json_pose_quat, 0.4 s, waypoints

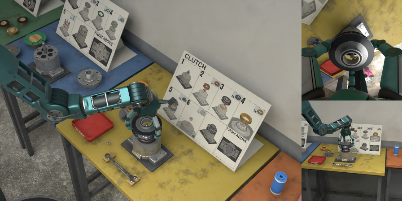R 570 44 972, 0 0 -100, -54 -84 0, 106, tips 0 -61 153, 52 30 153, -54 31 153. Camera 442 -976 2177, 10 69 -72, 99 -14 0
{"arm": {"position": [0.570, 0.044, 0.972], "rotation": [0.000, -0.960, 0.279, -0.002], "gripper": 0.106, "thumb": [0.000, -0.061, 0.153], "index": [0.052, 0.030, 0.153], "middle": [-0.054, 0.031, 0.153]}}

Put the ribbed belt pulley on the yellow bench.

{"arm": {"position": [0.571, 0.045, 1.010], "gripper": 0.091, "thumb": [0.000, -0.034, 0.150], "index": [0.014, 0.009, 0.145], "middle": [-0.014, 0.010, 0.145]}}
